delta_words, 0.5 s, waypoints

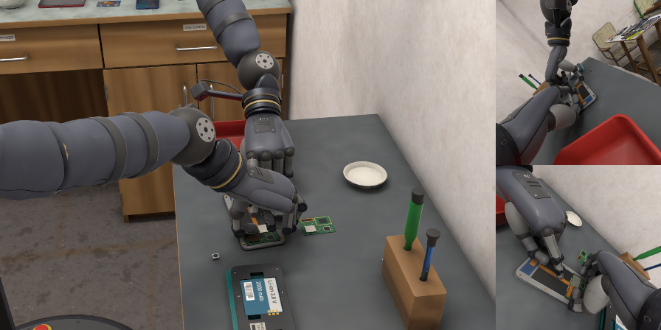R 26 607 731, 4 100 1, 97 -4 24, 17, tips 17 24 107, 17 70 108, 6 44 74, -10 41 66, -21 39 59. L 14 622 830, 3 93 -36, -8 36 93, 0, tips 32 -78 95, 29 -110 121, 5 -41 64, -10 -38 59, -22 -37 55. Base. Camera 1489, 0 56 83, 100 1 0

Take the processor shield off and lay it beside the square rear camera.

R right 1 close 10t501505500i501490500m500500499r500500500l500500500 L down 6 away 1 tipaway 1t500500500i499509503m500500500r500500501l500500500 B500500500
